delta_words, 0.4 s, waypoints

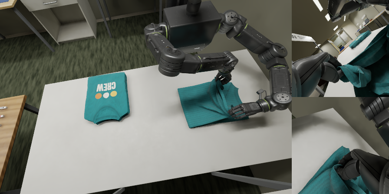R 374 707 449, -32 95 -5, 94 32 15, 0, tips 13 38 102, 17 50 105, 3 47 104, -11 43 102, -23 45 92. L 406 707 243, -52 85 -8, 84 53 13, 0, tips 16 -41 100, 17 -53 106, 4 -50 105, -10 -44 102, -23 -46 92. Base. Camera 815, -7 89 45, 100 8 0

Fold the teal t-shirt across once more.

R right 29 down 29 away 3 tipnear 1 tipleft 5t505531478i499476489m501490495r500500500l500501500 L right 30 down 29 away 3 tipnear 1 tipleft 4t503474482i500526488m501512494r500500500l500500500 B500500500
